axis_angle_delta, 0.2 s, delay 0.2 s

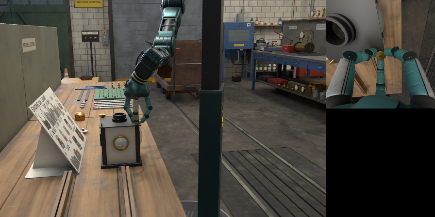R 118 523 186, 0 0 -100, -95 32 0, 19, tips 0 -18 152, 15 9 152, -16 9 152. Base. Camera -254 1669 517, 22 -95 -23, -97 -23 -1

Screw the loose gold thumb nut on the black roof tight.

position: 0.0 0.0 0.0; rotation: 0.00 0.02 1.00 26.8; gripper: 2.5; thumb: 0.0 -0.3 0.0; index: 0.2 0.1 0.0; middle: -0.3 0.2 0.0
base: 0.0 0.0 0.0
